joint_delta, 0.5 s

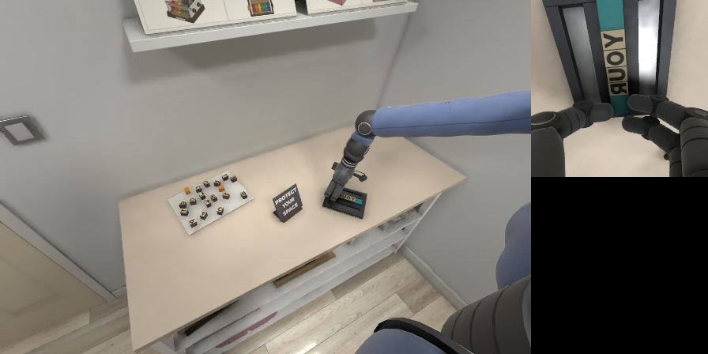R joints 92 67 -120 98 -55 -1 -9, 696 -533 31, 9 11 -99, -63 77 3, 14, tips 0 -20 159, 15 20 161, -15 14 159. Torso joints 794. Camera 134 -36 813, 67 -23 -70, -32 -95 0

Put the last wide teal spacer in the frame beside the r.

R497499500497502502498497t500501500i500498499m500501500
